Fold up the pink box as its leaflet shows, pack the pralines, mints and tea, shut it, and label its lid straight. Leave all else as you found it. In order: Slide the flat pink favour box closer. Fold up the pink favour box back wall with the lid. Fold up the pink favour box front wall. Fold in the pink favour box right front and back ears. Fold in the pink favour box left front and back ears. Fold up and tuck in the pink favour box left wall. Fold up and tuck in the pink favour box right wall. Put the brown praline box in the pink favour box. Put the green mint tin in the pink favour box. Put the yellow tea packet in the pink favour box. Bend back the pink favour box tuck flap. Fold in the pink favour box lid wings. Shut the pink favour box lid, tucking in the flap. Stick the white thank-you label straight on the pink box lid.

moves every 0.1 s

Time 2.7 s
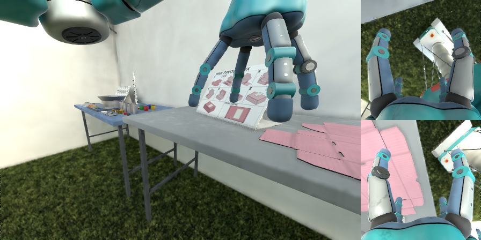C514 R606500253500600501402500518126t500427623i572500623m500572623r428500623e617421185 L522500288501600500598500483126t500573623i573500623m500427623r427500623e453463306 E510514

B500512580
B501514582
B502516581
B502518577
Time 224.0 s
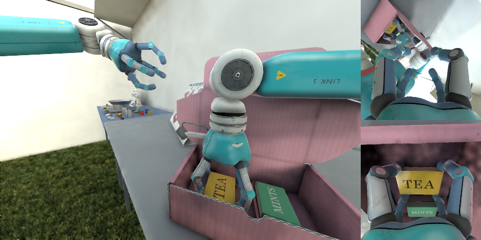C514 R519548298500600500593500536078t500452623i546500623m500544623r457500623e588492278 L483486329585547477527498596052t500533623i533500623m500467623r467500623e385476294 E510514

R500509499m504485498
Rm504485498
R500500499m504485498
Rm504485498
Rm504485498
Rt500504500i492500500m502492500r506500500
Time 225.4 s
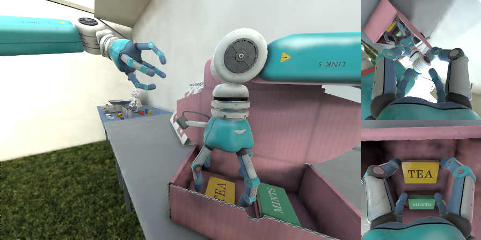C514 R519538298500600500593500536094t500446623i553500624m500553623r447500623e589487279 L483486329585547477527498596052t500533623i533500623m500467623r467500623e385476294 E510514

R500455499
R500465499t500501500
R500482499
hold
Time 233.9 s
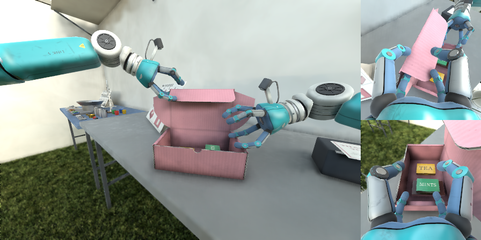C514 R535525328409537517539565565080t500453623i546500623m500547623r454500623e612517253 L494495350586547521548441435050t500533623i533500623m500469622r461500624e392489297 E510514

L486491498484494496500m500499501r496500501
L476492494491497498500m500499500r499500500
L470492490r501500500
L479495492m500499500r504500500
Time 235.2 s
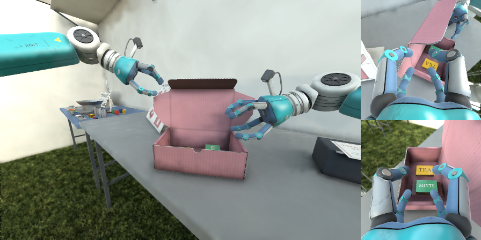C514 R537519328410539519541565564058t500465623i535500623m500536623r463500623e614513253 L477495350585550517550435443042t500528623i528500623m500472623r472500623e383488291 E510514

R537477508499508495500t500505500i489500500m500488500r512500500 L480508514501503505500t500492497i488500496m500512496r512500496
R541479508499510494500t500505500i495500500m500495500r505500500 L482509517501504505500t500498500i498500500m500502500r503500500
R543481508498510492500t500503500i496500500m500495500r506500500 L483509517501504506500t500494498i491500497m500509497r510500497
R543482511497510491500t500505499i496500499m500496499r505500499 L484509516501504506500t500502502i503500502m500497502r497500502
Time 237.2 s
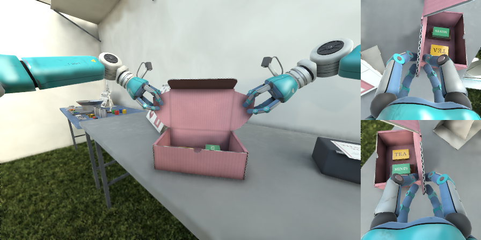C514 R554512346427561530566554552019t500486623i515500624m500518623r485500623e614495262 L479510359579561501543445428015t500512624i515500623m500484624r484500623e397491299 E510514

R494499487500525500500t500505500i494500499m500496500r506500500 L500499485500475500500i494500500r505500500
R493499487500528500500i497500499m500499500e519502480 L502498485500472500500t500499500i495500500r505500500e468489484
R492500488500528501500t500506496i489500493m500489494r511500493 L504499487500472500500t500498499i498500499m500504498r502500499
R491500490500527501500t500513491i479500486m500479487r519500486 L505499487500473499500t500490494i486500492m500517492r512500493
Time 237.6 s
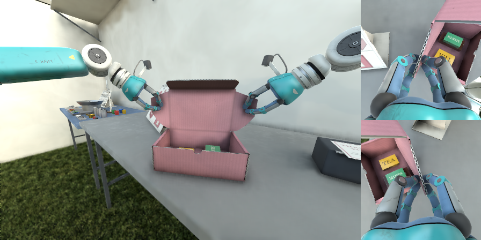C514 R552512342443561555581554523012t500490623i510500623m500516623r492500623e622496254 L479510355572561531567446450013t500509623i511500624m500483624r489500623e384488292 E510514

R489499491500528501500t500516489i475500482m500473482r522500482 L507499487499473499500t500483489i477500484m500527484r521500485
R488498492500529501500t500519486i472500477m500470478r524500479 L509499487499472499500t500483488i476500482m500528482r521500485
R487498494501529501500t500523481i466500468m500466471r531500470 L510498489500471499500t500484490i478500485m500523486r516500489
R487497496501529501500r531500469 L511498491500470499500i479500485m500521487
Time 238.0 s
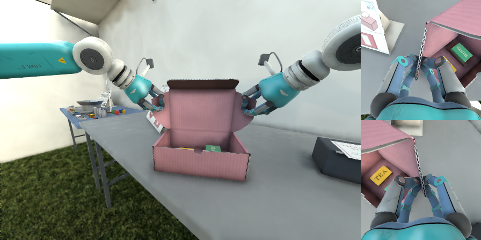C514 R548513338469561573583555489004t500493620i508500621m500511621r494500620e620499256 L481510350555561557581445480005t500507622i508500622m500488622r494500620e385487293 E510514

R487496498501529501500i466500467 L512497493500470499500i478500485r517500488
R486497498501530501500r532500469 L513497494501471499500
R485498499500530501500r532500468 L513497494501471500500
R485498500500528500500i465500466e461488529 L513498495500472500500i480501486m500519489r516501489
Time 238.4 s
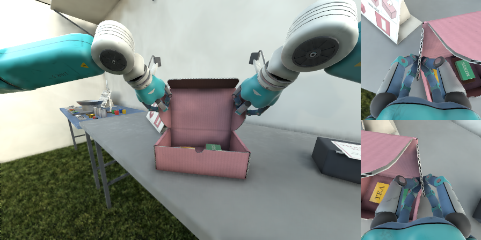C514 R544512338502560580569557456003t500494620i508500621m500510620r494500620e605503266 L486510348528560575581443515004t500506622i508500622m500489622r494500620e400492300 E510514

R490498499500518499500r532500467e477482520 L509498496500481500500t500486491i480501486m500517489r516501489
L505498497i481501487m500516490r516501489
R498498499 Lt500487491i481501487m500515491r515501489
Li481501487r515501489
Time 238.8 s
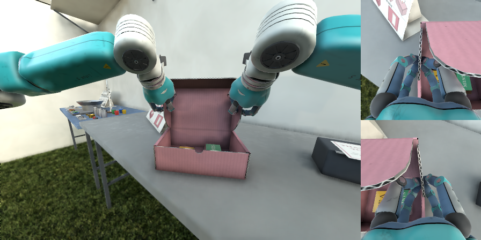C514 R542512338514560579561557445003t500494620i508500621m500510620r494500620e600498271 L487510348515559579577443528003t500506622i509500622m500490622r494500620e408494302 E510514

Rt500518487i470500474m500473478r528500474 Lt500489493i485501490m500512493r513501491
R502498499500494499500t500507495i487500492m500488493r513500492e510493497 L498499500499506501500t500496498i494501497m500505498r505500497
R505499499499487498500t500499500i501500500m500501500r499500500e523486492 L495499501499513501500t500501500i501500500m500499500r499500500
R507499499499483498500t500498500i502500500m500502500r498500500e528487487 L493499501499517501500t500502500i502500500m500498500r498500500
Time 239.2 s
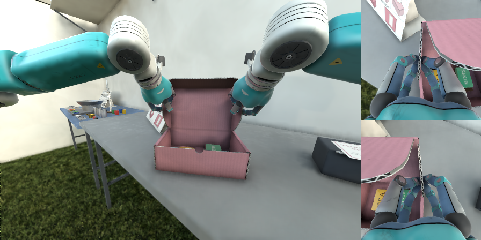C514 R543512338508560580566557451005t500492620i509500622m500511621r493500620e604495270 L487510348522560577580443521005t500508623i510500622m500489622r493500620e404493301 E510514

R507499499499481499500t500498500i503500500m500503500r497500500e528492484 L492499502500518501500t500503500i503500500m500497500r497500500
R508498500500481499500t500497500i503500500m500504500r496500500 L492499503500519501500t500503500i504500500m500496500r496500500
R508498501500481499500t500486501i514500500m500514501r485500501 L493499504500519500500t500514500i512500500m500487500r486500502
R509498501500480500500t500484502i517500501m500517502r484500503 L492498504500519500500t500515500i517500500m500482500r485500502
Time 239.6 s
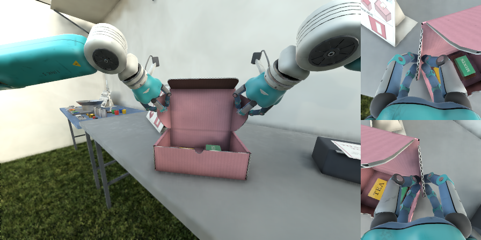C514 R546512338486560579578556471016t500487621i514500622m500516621r488500620e616492263 L484510349542560568583444499016t500513623i515500622m500484622r488500621e392490296 E510514

R510499499499480500500t500488502i515500501m500517502e522496480 L491498503500520500500i512500500m500482500r487500502
R513495491500482500500i507500501m500510501e522495478 L485494497500518500500m500491500
R516490483500485500500i501500501m500501501 L478489490500515500500i501500501m500501501
R518487475500490499500m500495500 L475487483500510500500m500505501r498500501
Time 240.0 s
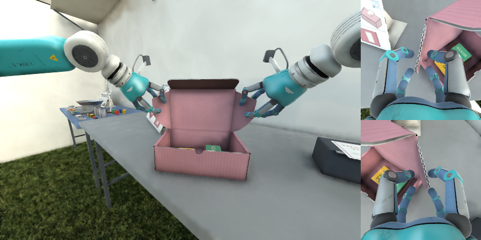C514 R551510335466560572583556493043t500475623i527500623m500531623r475500623e626489253 L478508348558560555580444477042t500525623i526500623m500469622r475500622e381485290 E510514

R516487473500495499500 L476487481500505500500
R510492482500498500500i499500500m500496500 L484491486
R504496493
hold
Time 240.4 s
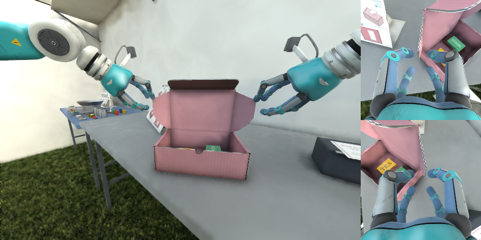C514 R555507328463560571583555497038t500475623i526500623m500526623r475500623e631486246 L471505343560560553579444474038t500525623i526500623m500474623r474500623e373480284 E510514

hold
L500499499500501500500
hold
R503499503500502502500t500492500i507500500m500507500r492500500 L498499503500497498500t500508501i508500500m500493500r492500500
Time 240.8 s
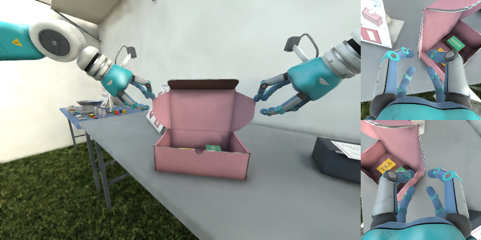C514 R555507328463560571583555497038t500475623i526500623m500526623r475500623e631485246 L471505343561560552579444473038t500525623i526500623m500474623r474500623e373480284 E510514

R510498510501507505500t500484500i516500500m500516500r484500500 L493498510499491495500t500517501i516500500m500484500r484500500
R515497514502511508500t500480500i520500500m500520500r479500500 L490497515499487492500t500520500i520500500m500480500r480500500
R516497516502512509500r484500500 L490497517499486491500
R518497518502514510500 L489497520499484490500
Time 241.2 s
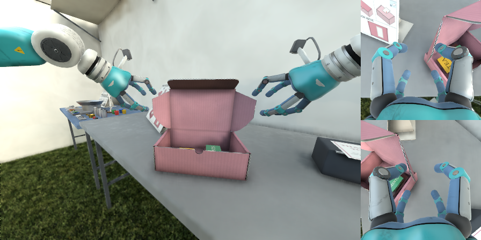C514 R561507333467556576576563487073t500456623i543500624m500543623r457500623e632489245 L468504349557555561576436487074t500544623i543500624m500457624r457500624e373484283 E510514

R523496522502517512500 L486497525498480488500
R520497524502515511500 L490497524498482489500
R506498521502508506500 L501498519500490494500
R493498515 L511498512
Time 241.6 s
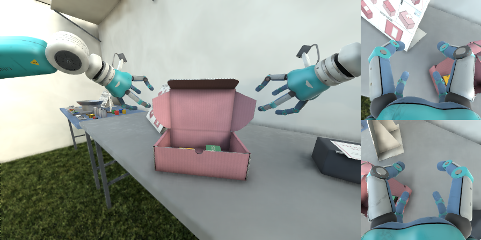C514 R568506343475549583563574475079t500454623i546500623m500546623r454500623e629494247 L464504359549549572567426504079t500547623i546500623m500454623r454500623e376490285 E510514

R486497508 L515498504
R484497501500500500500 L516497496500501500500
R482497496500499501500 L516497490500502499500
R480498496501497502500 L518497489500503498500
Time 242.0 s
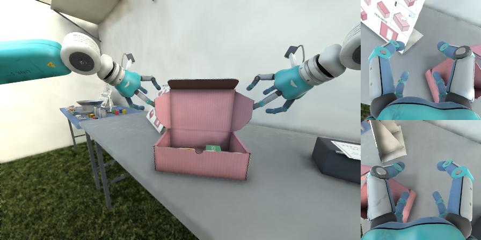C514 R561505345474549583562574476079t500454623i546500623m500546623r454500623e625495251 L471503359551549571566425504080t500547623i546500623m500453623r454500623e380492288 E510514

R479498498501496503500 L520498491500504498500
R482498499500496502500 L518498494499504498500
R490498500500498501500 L509498497
L503498498
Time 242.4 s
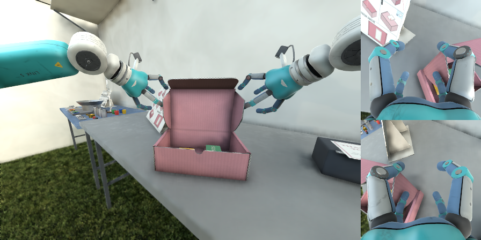C514 R554505345469548582561576479079t500454623i546500623m500546623r454500623e623497254 L478503356555548568565424501080t500547623i546500623m500453623r454500623e383493290 E510514

hold
hold
hold
R496489502507495494500r498500500e502492501 L505489501509505503500
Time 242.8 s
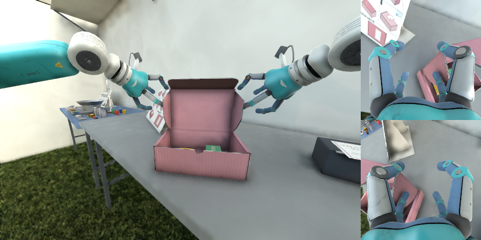C514 R554505345469548582561576479079t500454623i546500623m500546623r454500623e623497254 L478503356555548568565424501080t500547623i546500623m500453623r454500623e384493290 E510514

R492481504512491488500 L510481503516510507500r498500499
R490482504508491486500 L511483503512510510500
R491489503502492486500 L510489501506508512500
R492492503499493486500 L509492500503507514500e508476510
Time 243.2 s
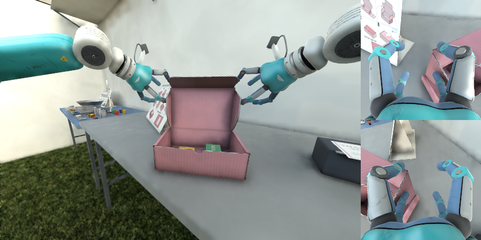C514 R551500347467545583577564496079t500454623i546500623m500546623r454500623e622490257 L482497358558545568574435480080t500547623i546500623m500453623r454500622e385488293 E510514

R493493502498494487500 L508494500502506514500e510478510
R493500502498495489500 L507500500501506512500r497500501
R494507501498495491500r498500500 L506507498501505509500
R495507496501495495500 L503507494503505504500
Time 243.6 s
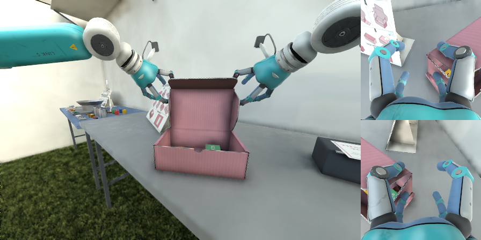C514 R549500348469553579587550501079t500454623i546500623m500546623r454500623e620484260 L485498358555553565582451471080t500547623i546500623m500453623r454500623e389481296 E510514

R496505489505495499500r497500500 L500505488505505499500
R496507482508493501500 L498507482506507496500
R495508478509491502500r496500500 L498508478508508495500
R494511475509491501500 L498510474509509496500
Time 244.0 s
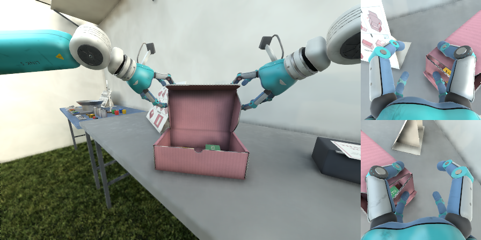C514 R547502342460544580586549516081t500452623i546500623m500546623r455500623e625488255 L484500351563544564577451458080t500547623i546500623m500453623r454500623e383485292 E510514

R494513474509492500500 L497512473509509496500
R494516473508493500500r495500500 L497515473507507497500t500499501
R494517476506494500500 L497516475505506499500
R496514485t500502500 L499509484503506501500
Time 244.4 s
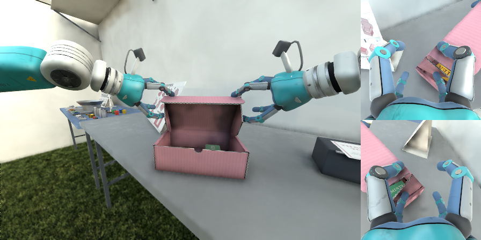C514 R545508331452535580584546531081t500452623i546500623m500546623r453500623e629496246 L483506341571535561570454445080t500547623i546500623m500453623r452500623e376492285 E510514

R498509494 L501499496501507504500
R499506498t500502501 L502489506500511508500
R500506499499500500500 L503484511500516511500e504442511
L502486515500515510500e510441511
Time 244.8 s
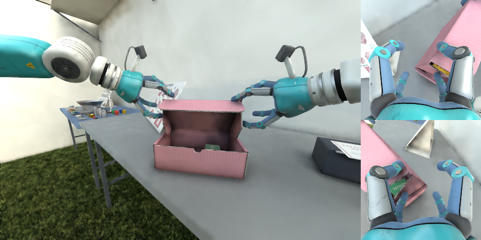C514 R544510329450534580583546532081t500451623i546500623m500546623r452500623e629498245 L484503341576543549564463433079t500546624i546500623m500453623r450500623e376478287 E510514

Rt500504500e499501500 L501492519500513509500r503500501e513460510
R500503499i496500500m500495500r504500501 L502498519501513509500e515486512
R500504498t500508499i490500499m500490499r510500500 L503510516501515511500r503500500e516510513
R500505496 L503519512501518513500
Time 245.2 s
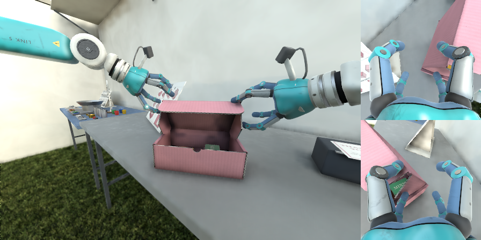C514 R544510329450534580583546532078t500451623i543500623m500543623r454500623e629499244 L485504349577554534554472421079t500546624i546500623m500453623r452500624e382470292 E510514

R499508493500500500500r508500499 L504517502500520513500
R499509489500499500500t500506500 L504510493500519512500
R501506487t500504500i502500500m500502500r499500500 L502507489501512508500
R503500486t500502500i504500501m500504501r497500501 L499507489
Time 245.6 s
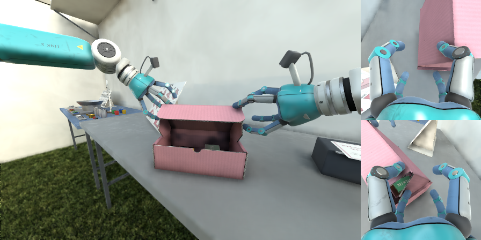C514 R544513325449533579582546534069t500454623i537500622m500537622r462500622e630501241 L486510348574566516537480409079t500546624i546500623m500453623r453500623e388474296 E510514

R511487483t500499500i510500501m500510501r492500501e513483487 L498505492
R518476483e519470483 Lt500501499
R514481488i506500500e513478487
Re504493495
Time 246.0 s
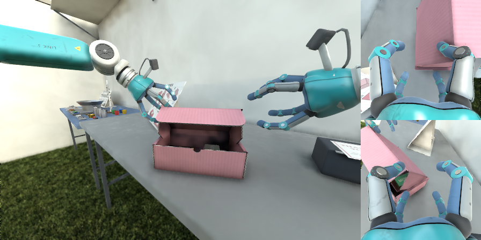C514 R549507319449534579582546533079t500454623i546500623m500546623r455500623e636493236 L486511346573566516537480409079t500546623i546500623m500453623r453500623e387474296 E510514

Lt500502500
hold
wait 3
L500499498
hold
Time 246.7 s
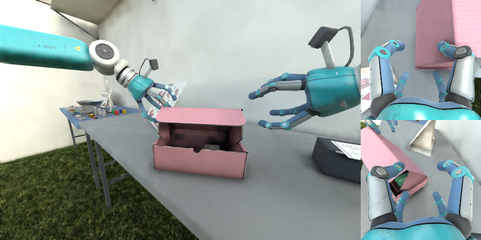C514 R549507319449534579582546533080t500454623i547500623m500547623r454500623e636493236 L486511346573566516537480409080t500547623i546500623m500453623r453500623e387474295 E510514

hold
hold
R487494494497498499500t500508500i492500500m500492500r508500500
R473489489493496498500t500512500i488500500m500488500r512500500
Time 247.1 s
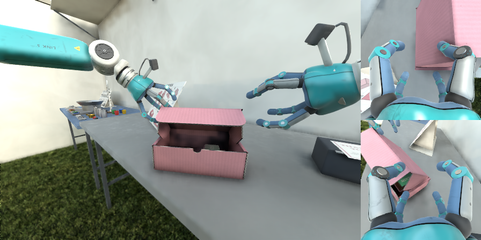C514 R545505317448537577582546533073t500457623i544500623m500544623r457500624e635492237 L486511346573566516537480409080t500547623i546500623m500453623r453500623e387474295 E510514

R467487488492495497500t500512500i488500500m500488500r512500500
R468489488492496497500t500512500i488500500m500488500r512500500
R469491489493496497500t500512500i488500500m500488500r513500500
R469493492493496498500t500512500i487500500m500487500r513500500
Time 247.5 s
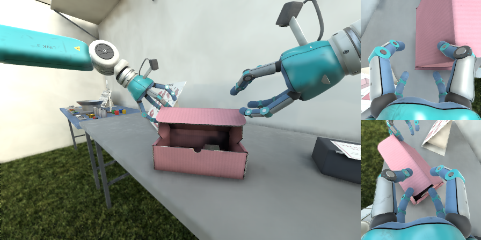C514 R531501313445547569582547533044t500473623i530500624m500529623r471500624e629488250 L486511346573566516537480409080t500547623i546500623m500453623r453500623e387474295 E510514

R471496495494497498500t500513500i487500500m500487500r513500500
R473499498495498499500t500512500i487500500m500487500r513500500
R474501500496498499500t500504499i494500498m500494498r507500498 Lt500500501
R475503501496498499500t500514493i479500489m500479489r522500489
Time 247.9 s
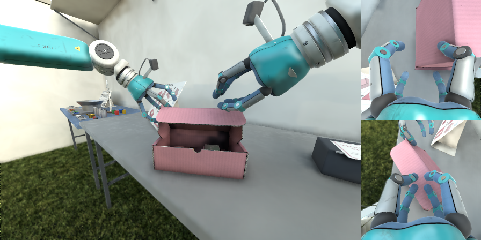C514 R520502312444553563582548532020t500484623i517500623m500517623r484500623e620487260 L486511346573566516537480409080t500547623i546500623m500453623r453500623e387474295 E510514

R475503501497498499500t500503499i496500498m500496498r505500498
R476503501497498499500t500512495i484500493m500484493r516500492e479498517
R476503501496498499500t500516489i479500485m500478485r521500484
R475503501496498499500t500498501i503500502m500503502r497500502 Lt500500499
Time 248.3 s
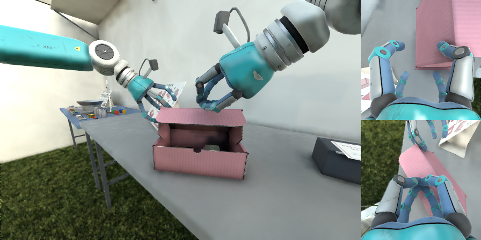C514 R509504313443558558581548532000t500493619i506500618m500507618r495500618e610487268 L486512346573566516537480409080t500547624i546500623m500453623r453500623e387474295 E510514

R475504501497498499500t500496502i505500503m500504503r497500503
R476503501497498499500t500494504i507500506m500506505r492500505
R480503500497498499500t500500501i500500501m500499500r501500500
R486504500498499499500t500508496i489500494m500488493r511500493
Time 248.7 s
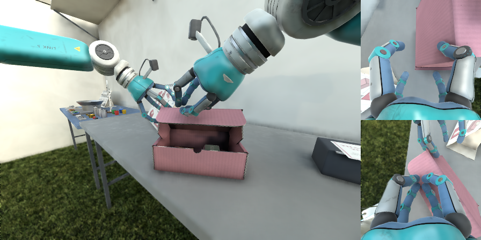C514 R500507313442561554581549532009t500489622i511500622m500511622r491500621e601487273 L486512346573566516537480409080t500547623i546500623m500453623r453500623e387474295 E510514

R493505500t500499501i502500501m500502501r497500501
R498504499
Rm500505503
hold
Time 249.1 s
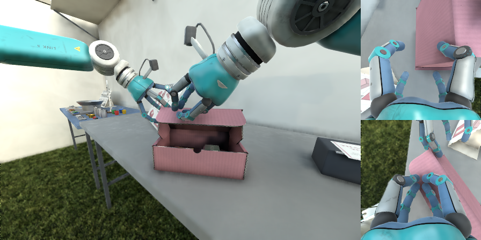C514 R498508313442561554581548532012t500487623i513500623m500513623r487500623e599489274 L486512346573566516537480409079t500546623i546500623m500453623r453500623e387474295 E510514

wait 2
R499504501499499500500 L500499498500500501500
R499510503500499500500 L499500497500500502500
R499514503504498496500 L499501497
R499516502509498492500 Lt500501501
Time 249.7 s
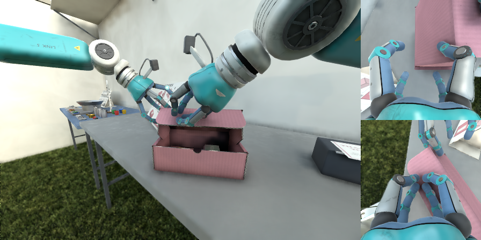C514 R498512315443562554582546534012t500487623i513500623m500512623r487500623e599491274 L486512345572567515537481409079t500546623i546500623m500453623r453500623e387473295 E510514

R499518504511498489500 L500500498501500501500
R500519507510498489500 L500500498
R501519508510497489500m500502501 L499502496501500502500t500501500
R501521507509497489500 L498504493500499503500
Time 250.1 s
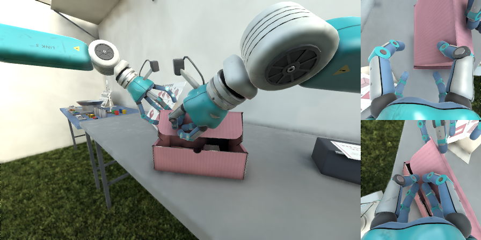C514 R498521317451561562586526543011t500487623i513500623m500511622r487500623e596492275 L485513344571569516538482409080t500547624i546500623m500453623r453500623e387473295 E510514

R501519506505499493500m500504501 L498506491501498504500
R500516504 L498507491501498504500
R500511502500501500500m500505502 L498508492501499504500
R500507499 L498508492501499505500
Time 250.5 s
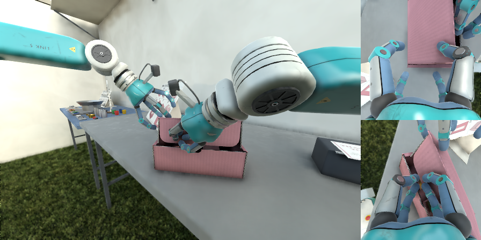C514 R499528319454562564588519544011t500487623i513500623m500511622r487500623e595496274 L485516341567572519541485410079t500546623i546500623m500453623r453500623e386471295 E510514

R500502498m500505502 L498509492501498505500
R499499497 L499508493501499504500
L499505495
Rm500504501 L500502497500500501500
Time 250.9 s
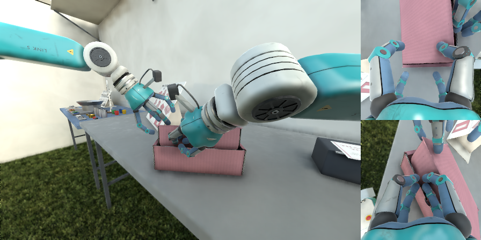C514 R498530318454562564588519544013t500487623i513500623m500513623r487500623e594497274 L484520339562575521543488411078t500545623i546500623m500453623r453500623e386470295 E510514

R500497500 Lt500503500
Rm500504502
Lt500504500
R501496499t500496500i504500500m500508502r496500500
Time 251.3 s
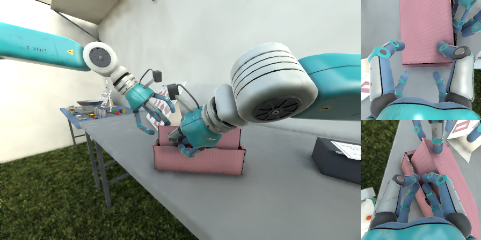C514 R498530318454562564588519544013t500487623i513500623m500513623r487500623e594497274 L484520339562575521544488411078t500545623i546500623m500453623r453500623e386470295 E510514

R505494489t500489500i511500500m500516501r489500500 L499500497500497501500
R512491480m500518501e514495496 L498502496500494502500
R523490480m500511500 L498506494501494504500e502494501
R532491486m500501499 L499511493501497505500
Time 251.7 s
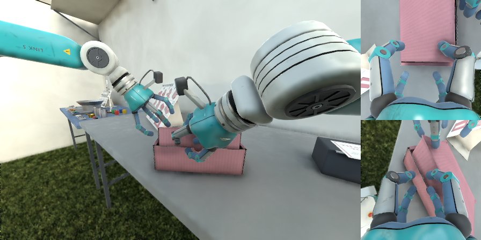C514 R504527312454561564588519544038t500477623i522500623m500528624r478500623e600494272 L483521338559577525550490414081t500548623i546500623m500453623r453500623e387469295 E510514

R537492491m500496499 L499513494501498505500
R539492492 L499515494501499504500
R539492493 L499515495
R539492494 L500513496500500501500
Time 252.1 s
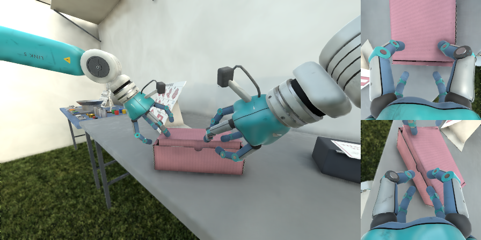C514 R521524309454561564588519544035t500476623i524500623m500525623r476500623e616490263 L483527336554580526552493415081t500548623i546500623m500453623r453500623e388470296 E510514

R539492494e534480470 L500510497t500501500
R537492494 L500508498
R523495496 L500506499t500500499
L500506499
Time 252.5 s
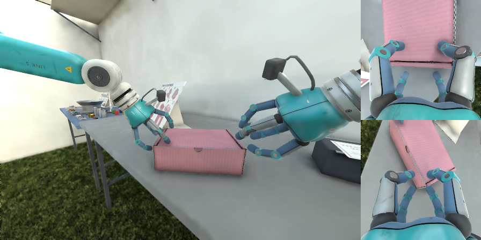C514 R535521307454561564588519544035t500476623i524500623m500524623r476500623e628483251 L483532335554580526552493415081t500548623i546500623m500453623r453500623e388472296 E510514

hold
L499501500
R500498499 Lt500499501
hold
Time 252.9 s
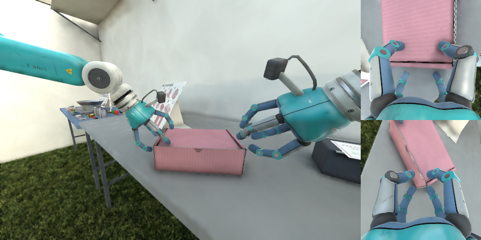C514 R535521307454561564588519544035t500476623i524500623m500524623r476500623e628483251 L483532335554580526552492415081t500548622i546500623m500453623r453500623e388473296 E510514

L499501500501500501500t500498501
Lt500498501
hold
R498501497499498500500
R496504493498496502500 Lt500498501
R494507488496494503500 Lt500497501
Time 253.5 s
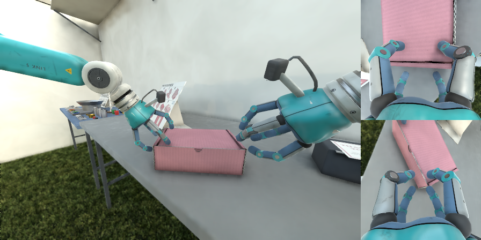C514 R534522305452562562586521546035t500476623i524500623m500524623r476500623e629484251 L483532335554580526552492415081t500548623i546500623m500453623r453500623e388472296 E510514

R491509483494491505500
R488509479493489507500e506507491 Lt500497500
R487508475492488510500e506509489
R485504472492487513500e507509487 L500502500
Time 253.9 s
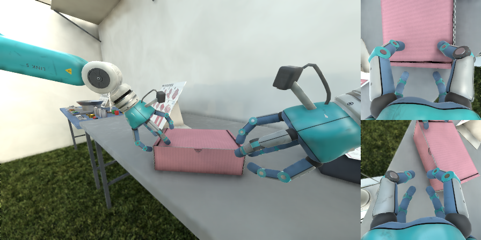C514 R529526296437561548576534556035t500476623i524500623m500524623r476500623e631486247 L483532335554580526552492415080t500547623i546500623m500453623r453500623e388472296 E510514

R485500471493487516500e507508486 Lt500497500
R486495472494489520500e508508484
R488489474494492523500e509509482
R492483480496495525500e509508481
